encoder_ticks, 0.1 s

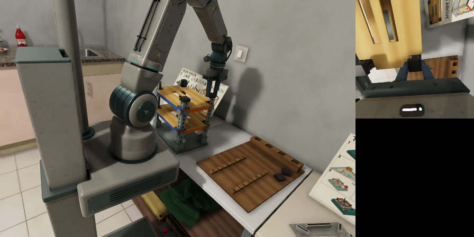R joints -14 18 2 110 -1 52 -73, 495 119 288, 0 0 -100, 100 -2 0, 34. Torso joints 598. Base. Camera -148 -513 604, 52 71 -47, 83 -54 11
1893,2251,2071,3304,2037,2636,1220,34,598,0,0,2048

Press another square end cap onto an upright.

1894,2251,2072,3305,2038,2635,1219,24,598,0,0,2048
